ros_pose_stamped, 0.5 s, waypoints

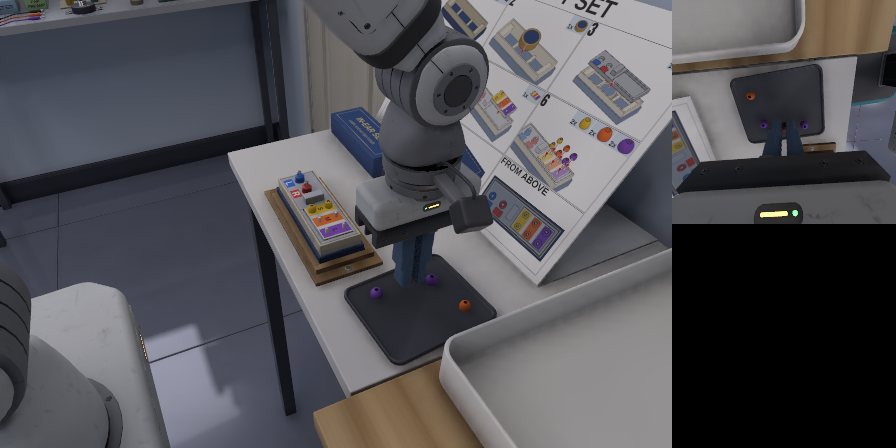R 460 -23 40, 0 0 -100, -100 7 0, 6. Camera 225 -323 417, 34 69 -64, 89 -46 -2
pose: {position: {x: 0.4599, y: -0.0228, z: 0.0398}, orientation: {x: -0.683, y: 0.730, z: -0.001, w: 0.002}}
gripper: {position: 0.0063}

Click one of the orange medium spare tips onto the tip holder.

pose: {position: {x: 0.4229, y: 0.0693, z: 0.0748}, orientation: {x: -0.688, y: 0.725, z: -0.002, w: -0.001}}
gripper: {position: 0.0039}
